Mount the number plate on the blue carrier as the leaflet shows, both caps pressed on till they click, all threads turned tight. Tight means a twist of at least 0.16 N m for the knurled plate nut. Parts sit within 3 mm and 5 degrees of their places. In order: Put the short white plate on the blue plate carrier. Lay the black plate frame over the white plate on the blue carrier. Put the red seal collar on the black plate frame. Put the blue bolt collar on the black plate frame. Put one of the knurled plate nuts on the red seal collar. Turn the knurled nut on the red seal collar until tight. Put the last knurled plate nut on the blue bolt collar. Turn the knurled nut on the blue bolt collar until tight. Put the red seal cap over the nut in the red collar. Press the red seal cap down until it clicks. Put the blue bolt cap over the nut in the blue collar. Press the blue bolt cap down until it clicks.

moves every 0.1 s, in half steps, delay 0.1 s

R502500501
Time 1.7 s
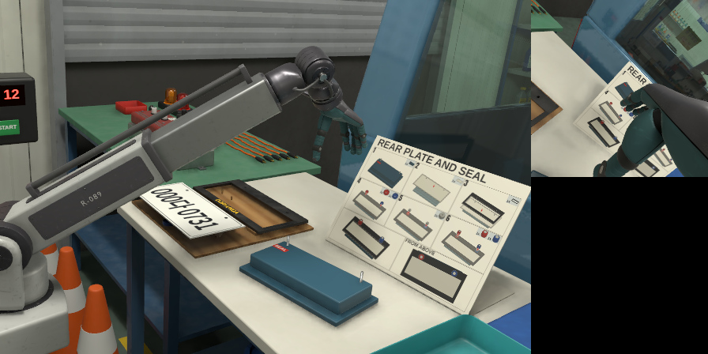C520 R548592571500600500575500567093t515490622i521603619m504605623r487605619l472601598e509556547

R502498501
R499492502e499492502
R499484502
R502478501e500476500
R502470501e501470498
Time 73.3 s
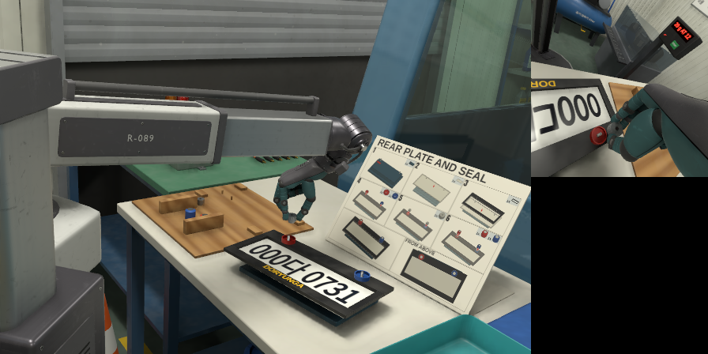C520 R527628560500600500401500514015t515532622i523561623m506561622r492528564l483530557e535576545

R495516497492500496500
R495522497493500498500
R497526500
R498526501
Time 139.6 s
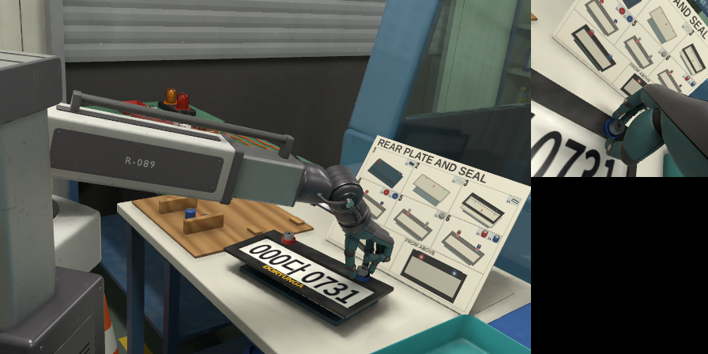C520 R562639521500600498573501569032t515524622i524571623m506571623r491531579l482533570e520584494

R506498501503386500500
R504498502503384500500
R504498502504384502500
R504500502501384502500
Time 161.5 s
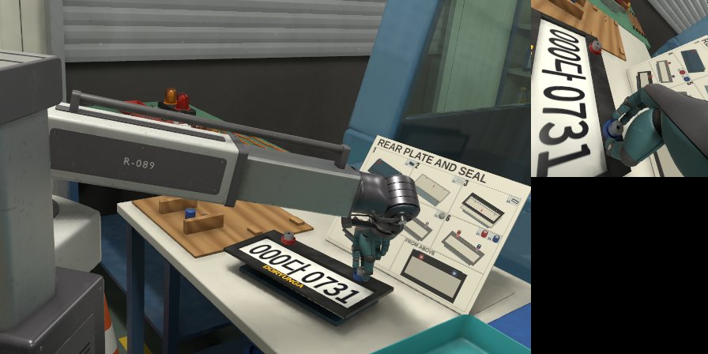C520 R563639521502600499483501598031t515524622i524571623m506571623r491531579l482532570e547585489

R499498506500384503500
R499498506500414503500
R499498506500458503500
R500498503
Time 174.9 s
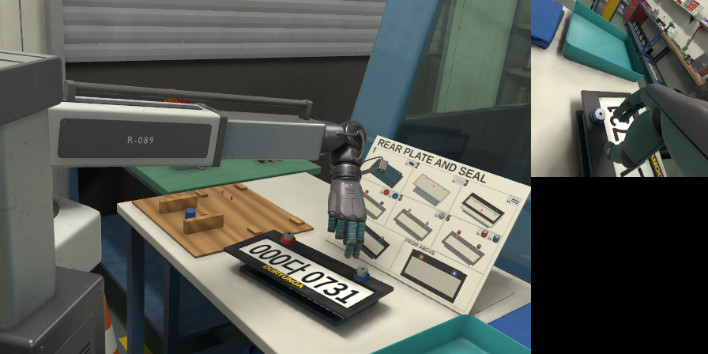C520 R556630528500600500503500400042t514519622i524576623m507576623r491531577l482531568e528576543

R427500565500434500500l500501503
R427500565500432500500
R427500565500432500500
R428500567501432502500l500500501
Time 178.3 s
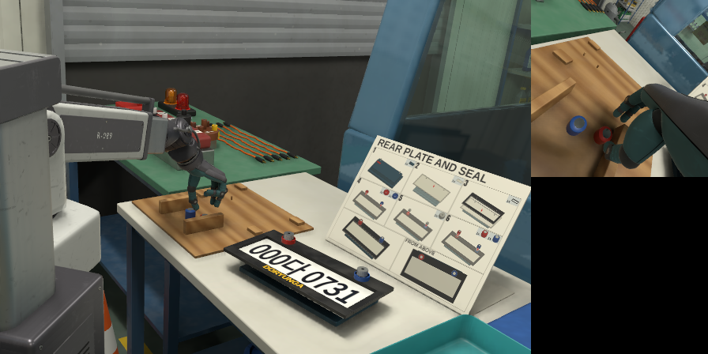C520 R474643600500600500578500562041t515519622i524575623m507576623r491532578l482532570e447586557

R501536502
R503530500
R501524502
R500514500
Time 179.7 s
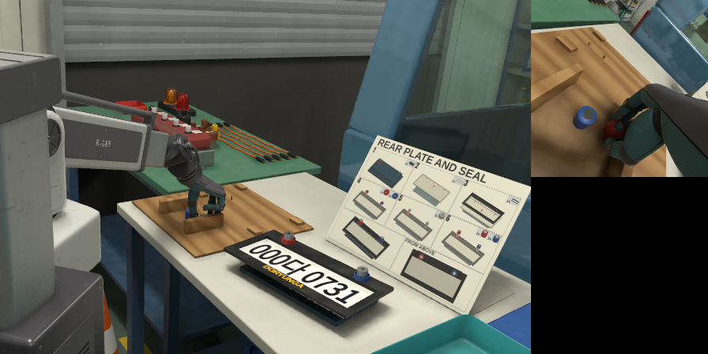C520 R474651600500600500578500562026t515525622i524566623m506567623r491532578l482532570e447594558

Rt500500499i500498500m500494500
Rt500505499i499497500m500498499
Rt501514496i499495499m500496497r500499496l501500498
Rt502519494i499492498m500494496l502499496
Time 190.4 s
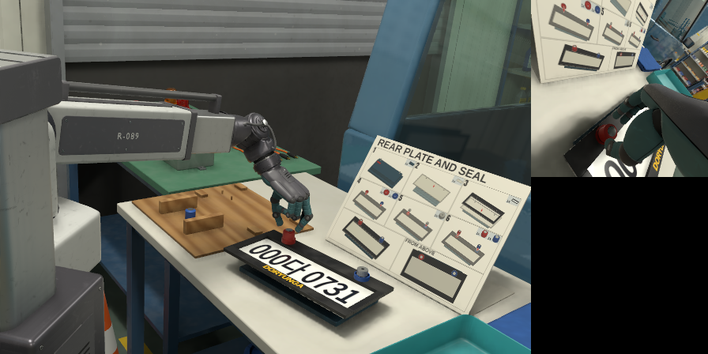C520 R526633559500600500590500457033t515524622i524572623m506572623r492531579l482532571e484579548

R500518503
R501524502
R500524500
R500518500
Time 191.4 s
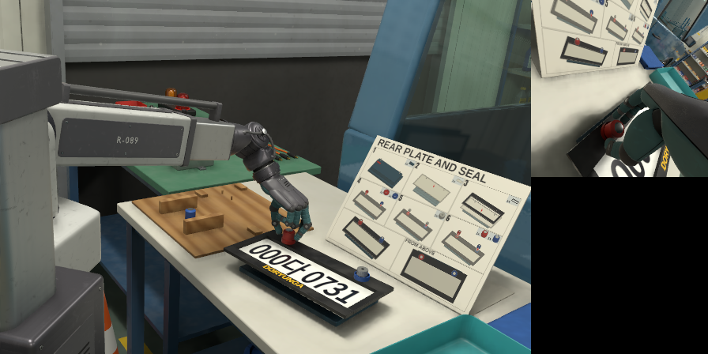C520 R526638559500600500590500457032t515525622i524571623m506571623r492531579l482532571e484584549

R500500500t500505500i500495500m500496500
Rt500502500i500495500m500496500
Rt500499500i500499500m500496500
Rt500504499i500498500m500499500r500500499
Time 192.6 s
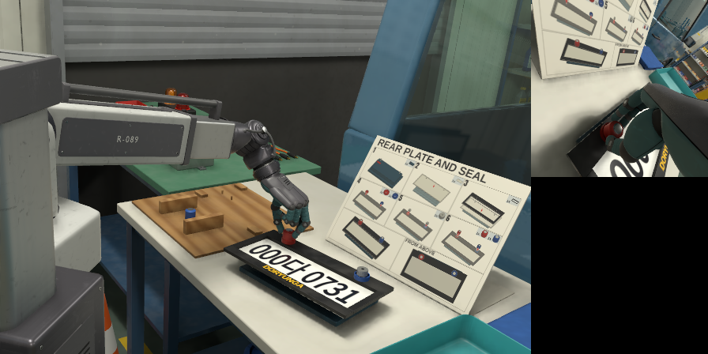C520 R526637559500600500590500457023t515528622i524565623m506567623r492530572l482531565e484583549

Rt500501500i500499500m500499500r500500499
Rt500499500i500501500m500501500r500500501
R498494501
R497470502t500499500i500501500m500501500
R491448507500496500500t500499500i500501500m500502500r500500499
R464458531500480500500t500496500i500504500m500504500r500500501l500500502
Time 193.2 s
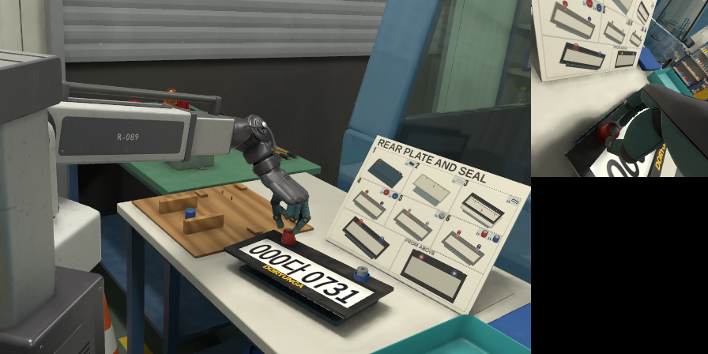C520 R526634559501600500590500457025t515527623i524567623m506568623r492530573l483531565e484580549

R432480556498464501500t500494500i500508500m500506500r499501503
R416494569500456500500t500493499i500508500m500506500l500500504
R413500571500454500500i500504500r500501502l500501502
R413502571501454502500t500498500r500501502l500501502
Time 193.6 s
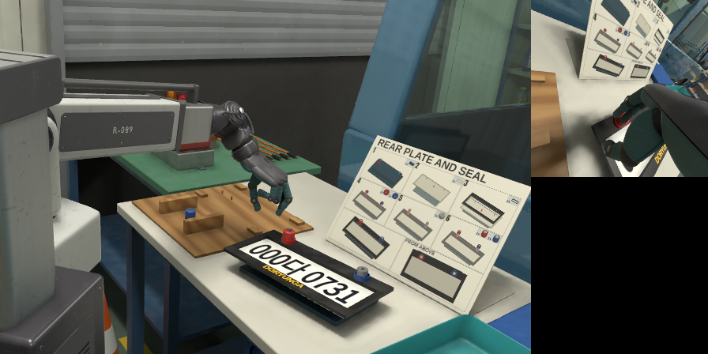C520 R511628571501600500598499482039t515521622i524575623m506575623r491531576l482531568e473575551

R413502571501454502500l500501502
R413500571501452502500i499500500
R413500571501452502500
R413500571501454502500
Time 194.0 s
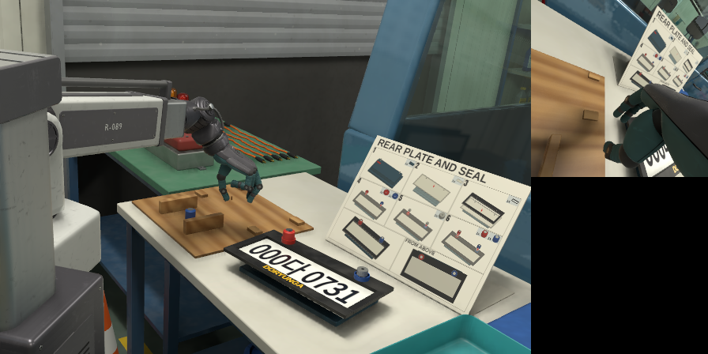C520 R493628586501600500599500516041t515519622i524575623m506575623r491532578l482532570e458575555

R413502571501456502500l500500501
R413508571501458502500
R416516569501462502500
R427534560501476502500
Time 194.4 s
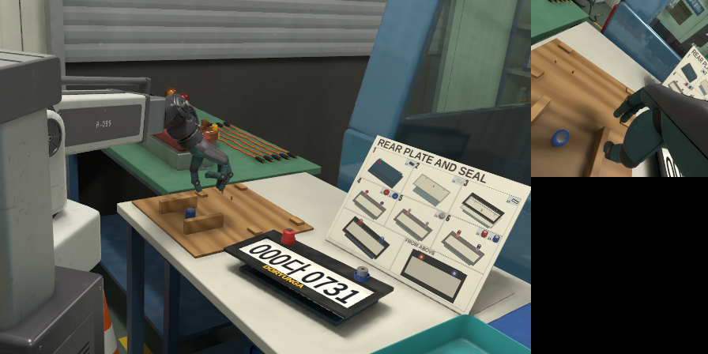C520 R474629600501600500589500546041t515519622i523575623m506576623r491532578l482532570e445575560

R443550547
R468552528
R489544509
R500526503
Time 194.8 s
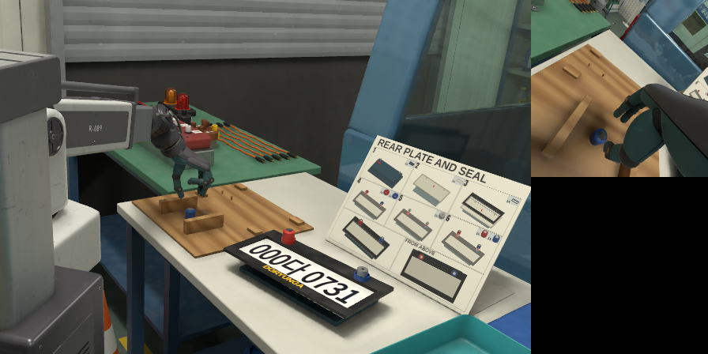C520 R464638608500600500586500552041t515519622i523575623m506576623r491532578l482532570e437583567

hold
hold
R502500499
hold
hold
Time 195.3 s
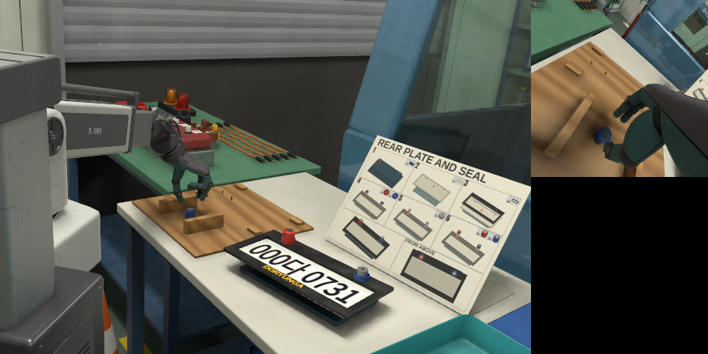C520 R464641608500600500585500552041t515519622i523575623m506576623r491532578l482532570e437585567

hold
R503500500
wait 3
R502518499
R502536499
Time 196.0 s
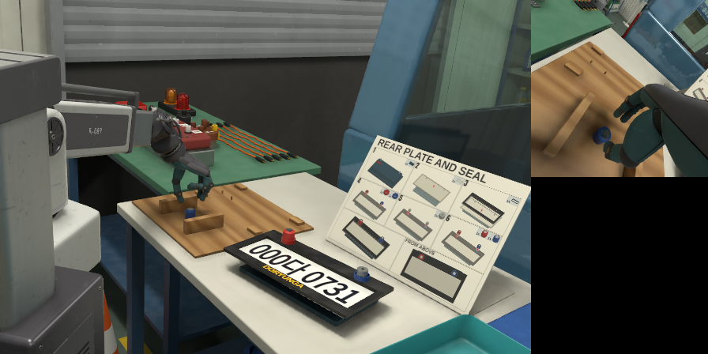C520 R464641608500600500585500552041t515519622i523575623m506576623r491532578l482532570e437585567

R501540502
R501534502
R501528502
R500524500
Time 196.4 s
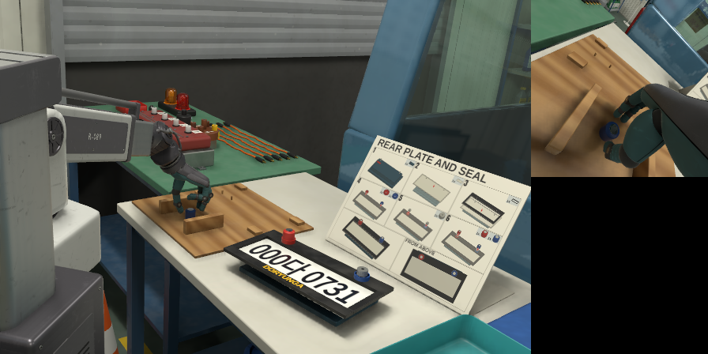C520 R464649608500600500585500552041t515519622i523575623m506576623r491532578l482532570e437591567

R500516500
hold
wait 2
Rt500505500i500497500m500496500
Rt500506500i500495500m500495500
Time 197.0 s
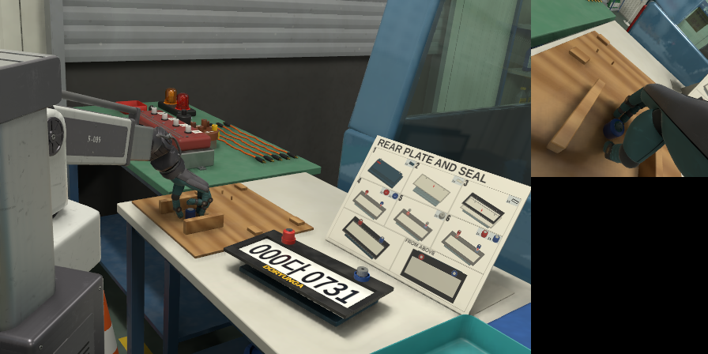C520 R464651608500600500585500552041t515519622i523575623m506576623r491532578l482532570e437594567

Rt500506500m500495500
Rt500505500i500495500m500495500
Rt500505500i500495500m500495500
Rt500505500i500495500m500495500
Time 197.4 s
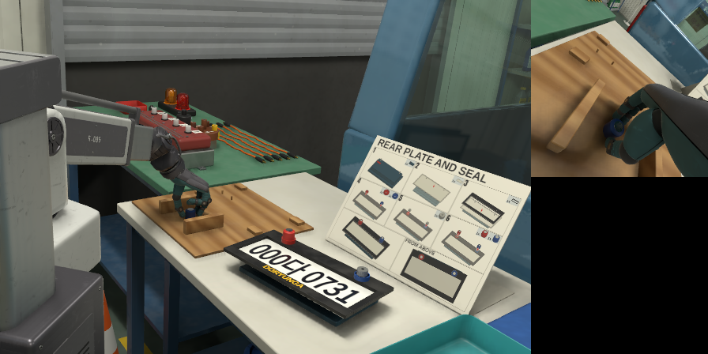C520 R464651608500600500585500552028t515526622i523570623m506569623r491532578l482532570e437594567

Rt500502500m500495500
Rt500500499i501500500m500494500
Rt500506498i500497499m500498499
Rt501514496i499493499m500497498r500499497l501500498
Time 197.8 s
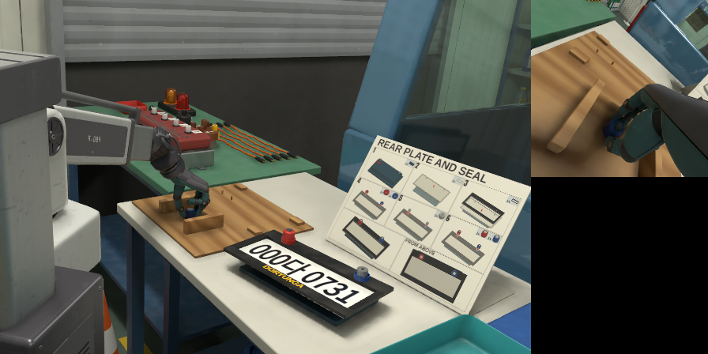C520 R464651608500600500585500552023t515527623i524567623m506564624r491532578l482532570e437594567

Rt501517495i499492498m500495497r500499496l502499496
Rt501514496r500499496
R504488499t502514496r500499496l502500496
R508466497m499494498r500499496l502500496
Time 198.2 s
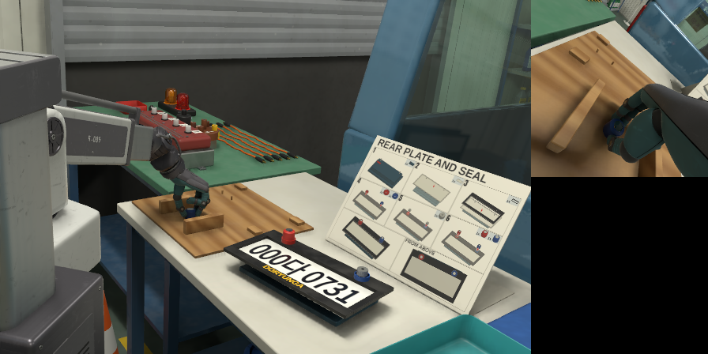C520 R464651608500600500585500552021t515530622i524566623m507564623r491531575l483531567e437594567

R516440488r500499496l501499496
R528422478t502515495i499492499r500499496l500499496
R543418464i498491499r500499496l500499496
R557426453500502500500t502517494i498490498m500493497r500499496
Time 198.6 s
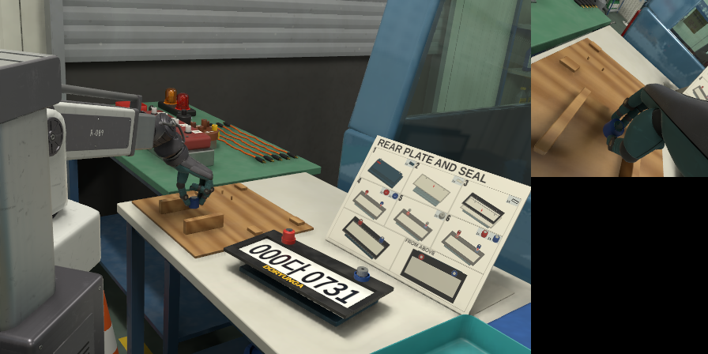C520 R467640605500600500585500552020t515530622i524566623m506564623r492529571l483530561e440584564

R568446441500506500500t503518493i498488497m500491496r500499496l501501498
R578470434500508500500r500500496
R582488430499510498500m500492497r500500496l500501499
R582494430499510498500
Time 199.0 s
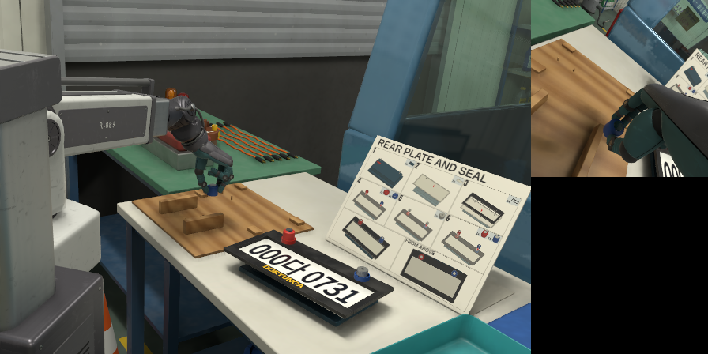C520 R481628593500600501587500549020t515530622i524566623m506563622r492528567l484531558e450574553

R582494430499510498500
R584494429500512500500
R584496429500512500500
R582496430499510498500
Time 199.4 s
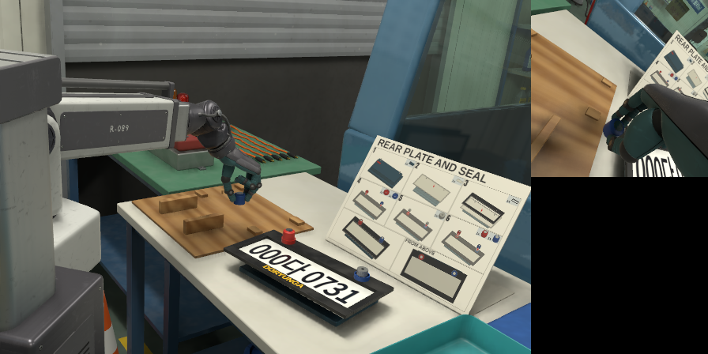C520 R496627580500600500590500543020t515530622i524566623m506564622r492528565l483531557e463573541

R582496430499510498500
R582494430499510498500
R582494430499512498500
R582494430499512498500
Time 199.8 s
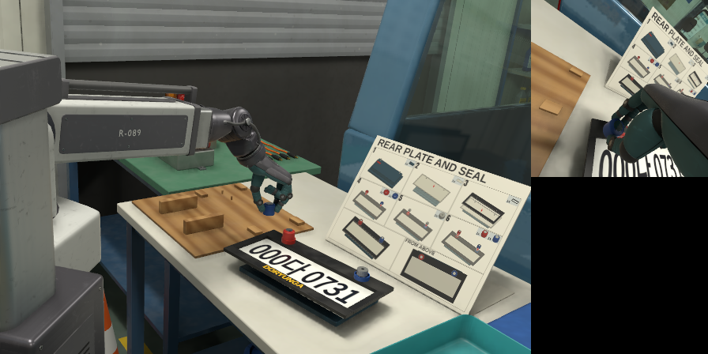C520 R516625562499600501594500535020t515530622i524566623m506564622r492528565l483531557e476572530

R582496430499510498500
R582496430499510498500
R582496430499510498500
R582494430499512498500
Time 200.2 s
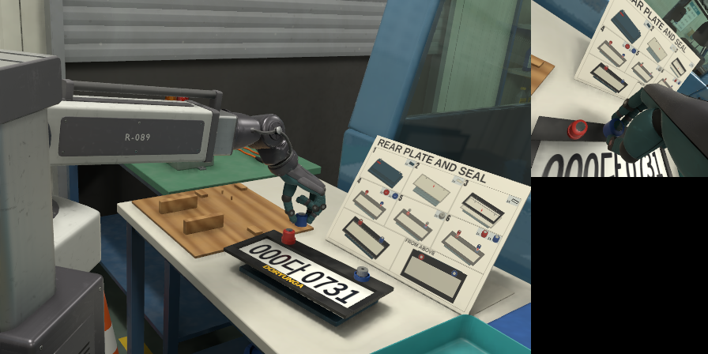C520 R534624547500600501596500528020t515530622i524566623m506564622r492528565l483531557e489571520

R581494431499512498500t501518494r500501498
R581496431499510498500
R579496432500510500500
R571496439500510500500
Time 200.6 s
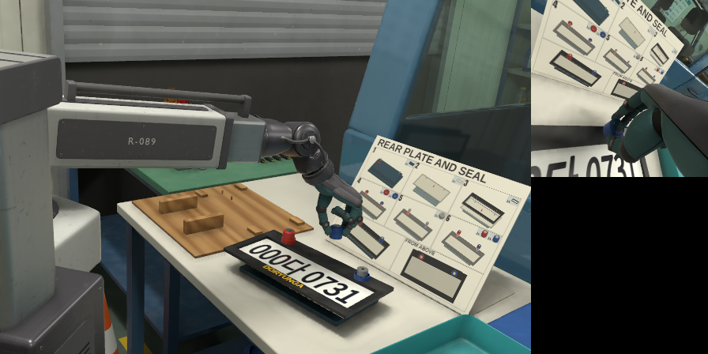C520 R551623532500600500598500521020t515530622i524566623m506564622r492529565l483531557e504571510

R554506455499508498500
R528524478
R509528493
hold
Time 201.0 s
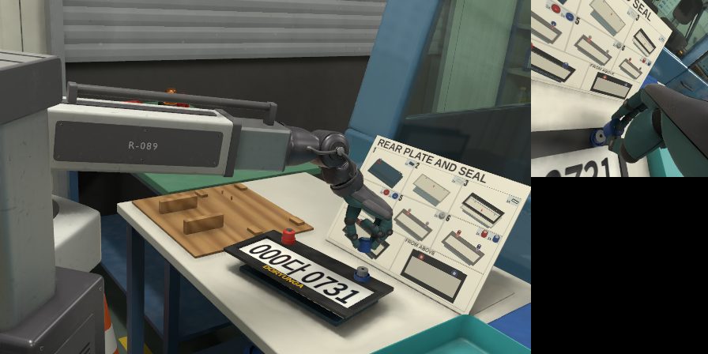C520 R563625522500600501599500515020t514530622i524566623m506564622r492529564l483531557e514572503

hold
R500500503
hold
hold
hold
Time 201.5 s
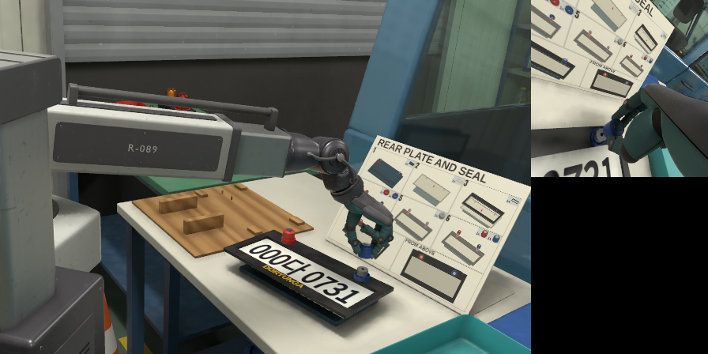C520 R563627521500600500599500515020t514530622i524566623m506564622r492529564l483531557e514574503

R498500504
hold
R498498504
hold
R500500503
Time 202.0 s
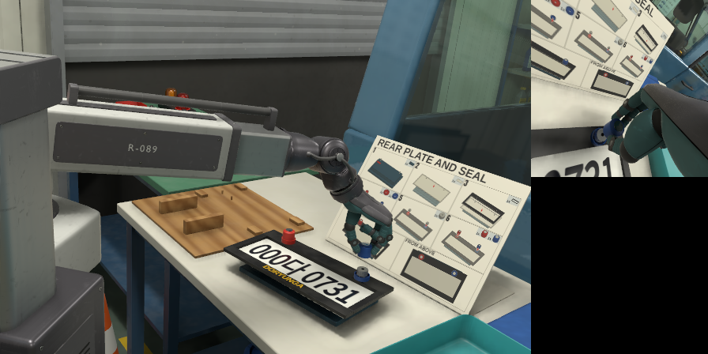C520 R563627521500600500599500515020t514530622i524566623m506564622r492529564l483531557e513574503

R501504502t503518494
R501518502
R500530500503500500500
R500532500506500501500
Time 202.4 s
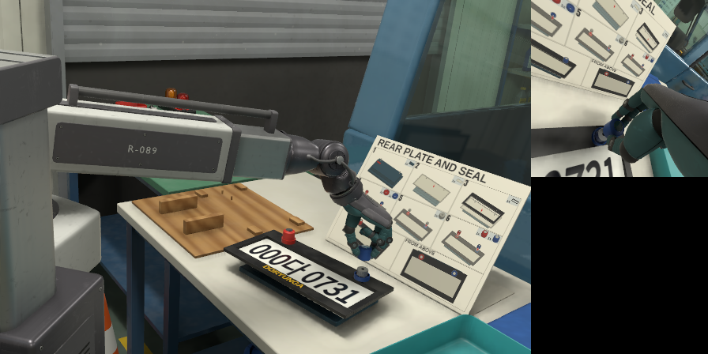C520 R563629521500600501599500515020t515530622i524566623m506564622r492529564l483531557e514575503

R500528500504502499500
R501520502502510499500
R501514502500518500500
R500514503500524500500
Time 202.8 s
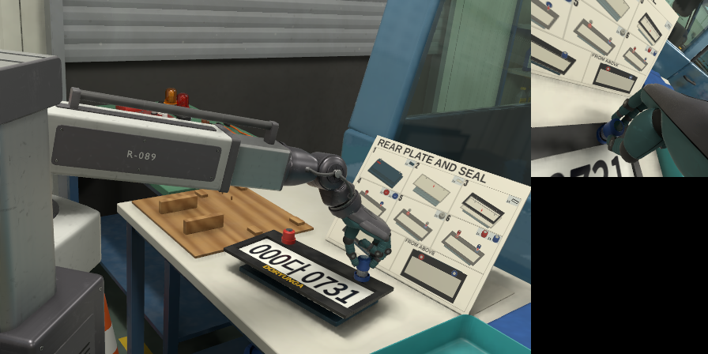C520 R563634521500600503599499511020t515530622i524566623m506564622r492529564l483531557e513580502

R498514501500530500500
R498510501498530501500
R500508503498530501500
R498506504500540500500
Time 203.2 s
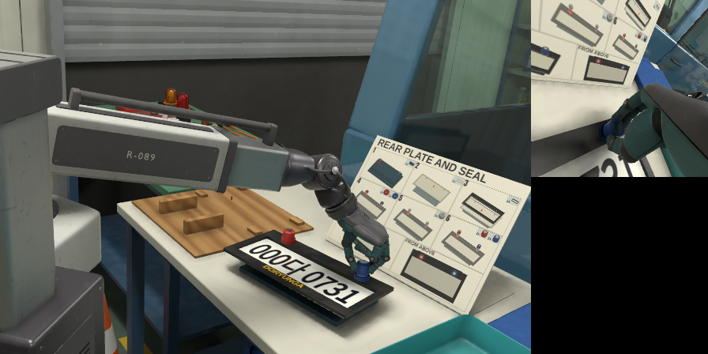C520 R563637521501600503599500490020t515530622i524566623m506564622r492529564l483531557e513582507

R500504503500552500500
R500502503498558501500
R500504503498560501500
R499504506497556500500
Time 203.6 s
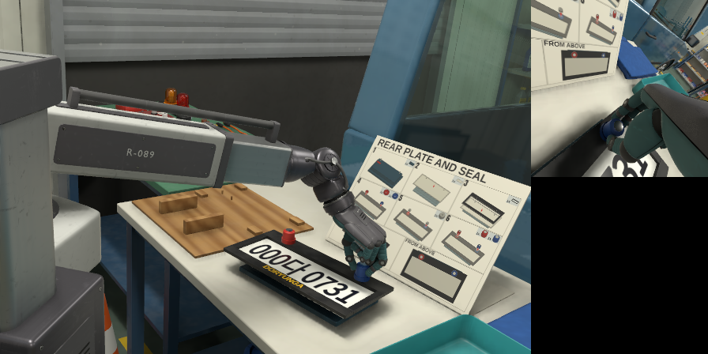C520 R563638521502600503591500459020t515530622i524566623m506564622r492529564l483531557e514583515

R501504504497548500500
R500502503498528501500
R500500503500510500500m500493498
hold
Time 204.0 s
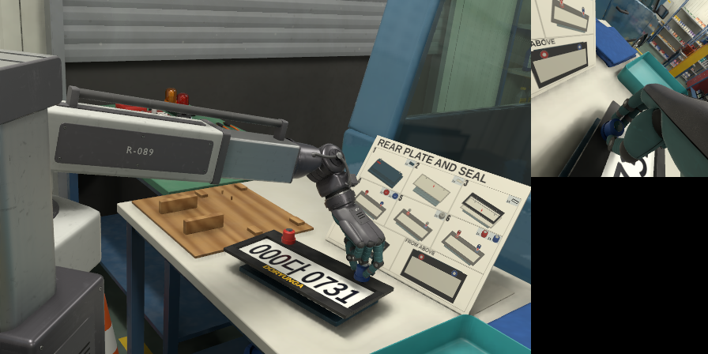C520 R563638521503600502572499431020t515530622i524566623m506563622r492529564l483531557e518584524

hold
Rt502514496i499491498m500495498
Rt501505499i500497499m500498499r500500499
Rt500499500i500501500m500501500r500500499l500500499
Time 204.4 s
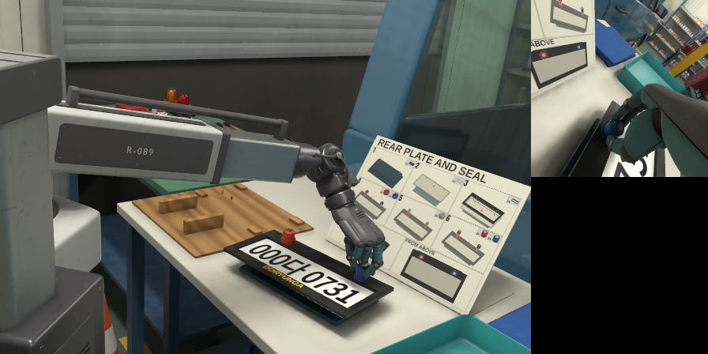C520 R563638521503600502572499431020t515529622i524566623m506564623r492529564l483531557e518584524

Rr499500500l499500500
Ri500501500m500501500r499500500l500500501
Rt500499500m500501500r500500501l501500501
R501488502500500503500t500497500i500503500m500503500r501500500l501500500
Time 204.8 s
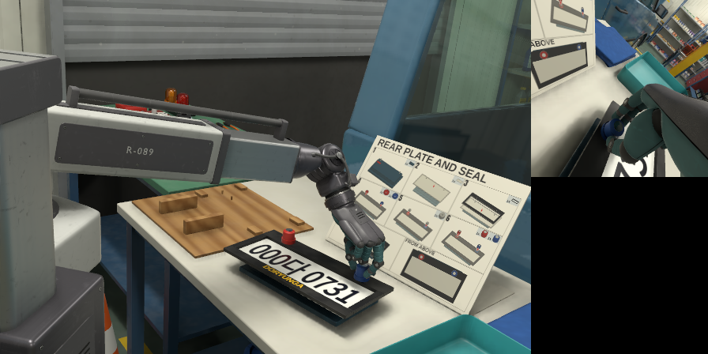C520 R563638522503600502572499431024t515528622i524568623m506566623r492529565l482531557e518584524

R501476502t500494500i500505500m500507500r500500503l500500502
R500472503497500502500t500496500i500503500m500505500r500499505l500499506
R500476503495500504500r499501509l500500506
R500484503t501500500l500501509
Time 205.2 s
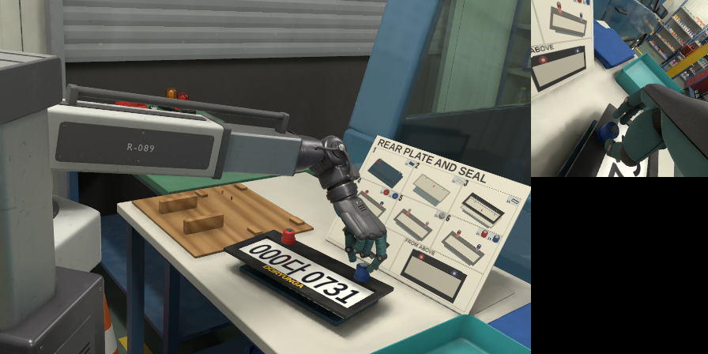C520 R563634522501600501572500431034t514523622i524572623m506572623r492529569l483530560e519581524

R501494502r499502506
Rr500501503l500502506
Rr500501502l500501502
Rt500503500i500498500m500498500r500501501l500501503
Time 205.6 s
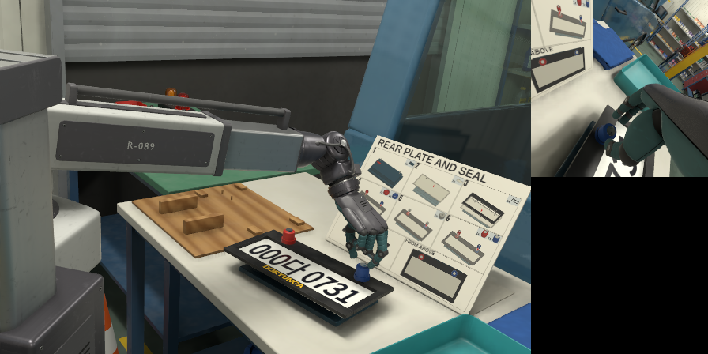C520 R563632522500600500572500431034t515523622i524572623m506572623r491531577l482532568e520579525

Rt500506500i500494500m500495500
Rm500495500
Rt500505500i500494500m500495500
Rt500505500i500494500m500495500
Rt500505500i500494499m500495500
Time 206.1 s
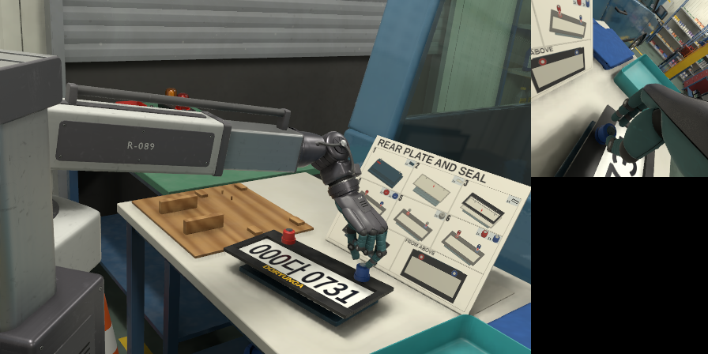C520 R563632522500600500572500431023t515528622i524566623m506567623r491532578l482532570e520579525

Rt500505500i500495499m500495500
Rt500505500i500496499m500495500
Rt500504500i500499500m500495500
Rt500505500m500495500
